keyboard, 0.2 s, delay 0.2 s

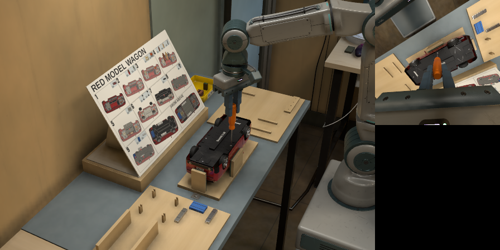R 114 759 1174, 0 100 0, -79 0 -62, 17. Camera 983, -1 57 82, 100 2 0

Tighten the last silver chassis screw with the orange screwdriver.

> d1 f3 e12 x17
